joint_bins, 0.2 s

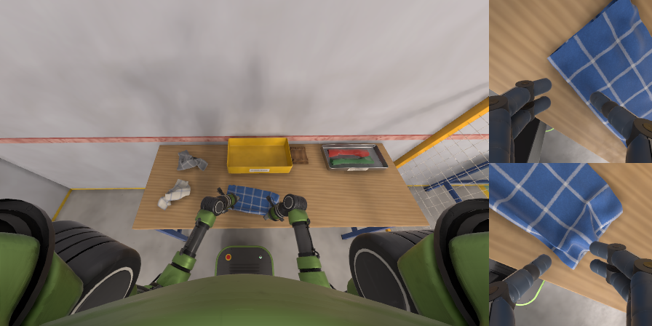R joints -3 -22 109 32 -92 53, 346 -154 87, 31 -1 -95, 53 -82 19, 43, tips 0 -31 146, 12 30 147, -12 30 147. L joints -21 -20 107 25 -48 133, 378 79 87, 13 1 -99, 57 -82 6, 44, tips 0 31 146, 12 -30 147, -12 -30 147. Torso joints 837. Base. Head 0 58. Camera 99 0 978, 53 0 -85, 0 -100 0

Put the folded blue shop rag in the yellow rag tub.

128 139 120 132 126 145 88 128 128 128 128 128 128 128 128 128 122 132 124 128 127 127 90 128 128 128 128 128 128 128 128 128 128 128 128 128 128 128
